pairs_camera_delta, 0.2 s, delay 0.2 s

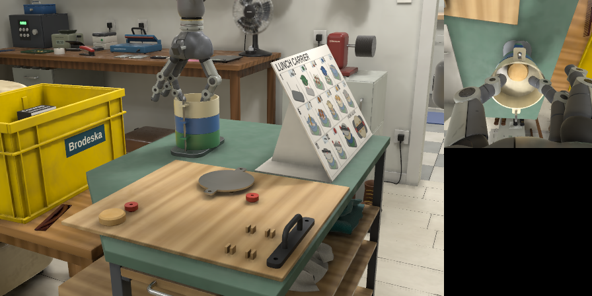R -78 -138 1334, 0 95 31, -91 -13 40, 45, tips 0 -36 176, 30 100 174, 0 32 178, -30 105 172. Base. Camera 415, -2 -95 -30

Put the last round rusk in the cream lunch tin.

position x=+0 y=-3 z=-1 grip=+11 thumb thumb_x=+0 thumb_y=-5 thumb_z=+0 index index_x=+0 index_y=+17 index_z=-11 middle middle_x=+0 middle_y=+6 middle_z=+0 ring ring_x=+0 ring_y=+12 ring_z=-8 | base forward=+0 left=+0 turn_left=+0.0
